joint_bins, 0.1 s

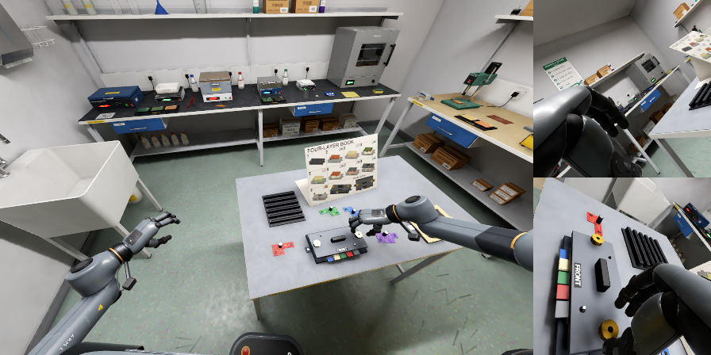R joints 47 73 -93 68 -21 44 68, 513 -367 83, 0 0 -100, 34 94 0, 39, tips 17 19 124, 26 74 124, 6 74 125, -13 40 66. L joints -35 42 2 102 -33 29 65, 437 361 172, 58 -27 -77, -69 32 -64, 46, tips 17 -15 123, 26 -78 125, 6 -78 125, -13 -40 67. Torso joints 844. Base. Head 3 45. Camera 131 4 751, 71 3 -70, 5 -100 0

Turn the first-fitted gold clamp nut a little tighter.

128 127 128 127 128 128 128 95 128 131 128 128 126 128 128 126 128 128 128 128 128 128 128 128 128 128 128 123 128 128 128 128 128 128 128 128 128 128 128 128 128 128 128 128 128 128
